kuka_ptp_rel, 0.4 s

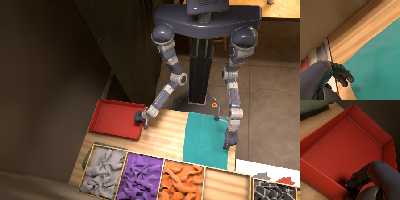R joints -47 20 72 81 -53 -75 72, 423 -363 62, 0 1 -100, 1 -100 -1, 0, tips 15 41 123, 24 53 125, 6 53 124, -9 40 59, -21 40 54. L joints 23 -2 -14 94 6 -54 -10, 465 233 73, 2 0 -100, -100 -1 -2, 60, tips 15 -10 125, 24 -85 125, 6 -84 125, -10 -40 66, -22 -39 59. Torso joints 706. Base. Camera 860 39 1436, -40 -24 -88, -22 96 -16

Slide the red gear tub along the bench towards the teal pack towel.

R: PTP_REL {A1 -1.25, A2 -0.21, A3 -0.02, A4 0.16, A5 -0.02, A6 -0.76, A7 0.99}
R: SET_ring({ring_x -0.7, ring_y 1.2, ring_z -2.3})
R: SET_little({little_x -0.3, little_y 0.8, little_z -1.0})
L: GRIP(59.4)
